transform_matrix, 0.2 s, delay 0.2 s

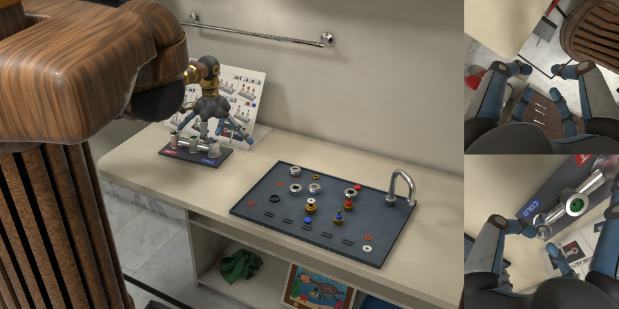R 752 -5 88, 0 0 -100, 100 -3 0, 33, tips 0 -26 162, 146 0 158, 0 26 162, -145 0 158. L 436 300 276, 0 0 -100, -26 -96 0, 60, tips 0 40 179, 39 0 179, 0 -40 179, -40 0 179. Base. Camera -692 -786 1067, 75 37 -54, 40 -91 -6
right matrix: 0.034 0.999 0.005 0.752 0.999 -0.034 0.005 -0.005 0.005 0.005 -1.000 0.088; gripper: 0.033; thumb: 0.000 -0.026 0.162; index: 0.146 0.000 0.158; middle: 0.000 0.026 0.162; ring: -0.145 0.000 0.158
left matrix: 0.964 -0.264 0.003 0.436 -0.264 -0.964 0.002 0.300 0.002 -0.002 -1.000 0.276; gripper: 0.060; thumb: 0.000 0.040 0.179; index: 0.039 0.000 0.179; middle: 0.000 -0.040 0.179; ring: -0.040 0.000 0.179
base: 0.000 0.000 0.000

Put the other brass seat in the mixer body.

right matrix: -0.183 0.983 0.003 0.747 0.983 0.183 0.002 -0.107 0.001 0.003 -1.000 0.087; ring: -0.146 0.000 0.158
left matrix: 0.965 -0.264 0.003 0.436 -0.264 -0.965 0.002 0.300 0.002 -0.002 -1.000 0.275; index: 0.040 0.000 0.179
